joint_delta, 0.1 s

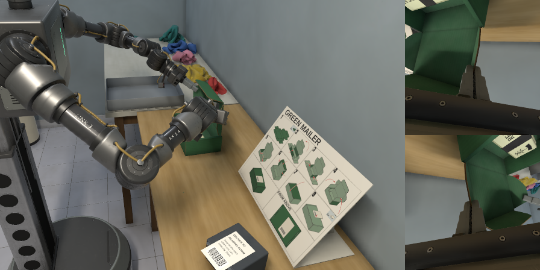R joints 46 32 -40 95 -51 -18 61, 649 -115 978, 53 68 -51, -79 61 -1, 2. L joints 61 47 -76 111 -22 -36 84, 631 162 978, 74 -45 -50, 53 85 1, 2. Torso joints 768. Base. Camera 296 -1086 1529, 25 82 -52, 96 -26 5

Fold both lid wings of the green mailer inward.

R447470499599577280575498 L475411519536453213636498 B500500500
